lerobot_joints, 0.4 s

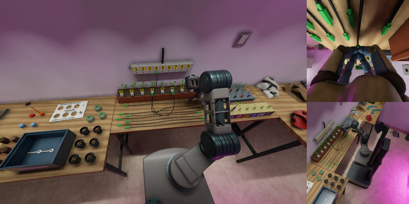R joints 66 -65 40 100 48 33 20, 502 -375 64, -7 -62 -78, 65 -62 44, 0, tips 0 -12 159, 14 0 159, 0 7 157, -8 0 158. Torso joints 538. Base. Head -8 50. Camera 16 152 725, 64 -9 -77, -14 -99 0
{"j1.pos": 65.9, "j2.pos": -65.0, "j3.pos": 40.4, "j4.pos": 99.8, "j5.pos": 47.9, "j6.pos": 32.9, "j7.pos": 19.9, "grip.pos": 0, "thumb_x.pos": 0.0, "thumb_y.pos": -12.1, "thumb_z.pos": 159.3, "index_x.pos": 14.0, "index_y.pos": 0.0, "index_z.pos": 159.4, "middle_x.pos": 0.0, "middle_y.pos": 7.3, "middle_z.pos": 157.0, "ring_x.pos": -8.1, "ring_y.pos": 0.0, "ring_z.pos": 158.4, "t1.pos": 537.5, "forward.pos": 0.0, "left.pos": 0.0, "turn_left.pos": 0.0, "pan.pos": -8.1, "tilt.pos": 49.9}

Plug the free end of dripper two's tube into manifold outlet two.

{"j1.pos": 64.9, "j2.pos": -72.0, "j3.pos": 24.1, "j4.pos": 108.7, "j5.pos": 51.7, "j6.pos": 37.6, "j7.pos": 13.3, "grip.pos": 0, "thumb_x.pos": 0.0, "thumb_y.pos": 22.8, "thumb_z.pos": 133.4, "index_x.pos": -31.9, "index_y.pos": 0.0, "index_z.pos": 119.4, "middle_x.pos": 0.0, "middle_y.pos": -33.4, "middle_z.pos": 120.2, "ring_x.pos": 35.6, "ring_y.pos": 0.0, "ring_z.pos": 118.5, "t1.pos": 537.5, "forward.pos": 0.0, "left.pos": 0.0, "turn_left.pos": 0.0, "pan.pos": -8.1, "tilt.pos": 49.9}
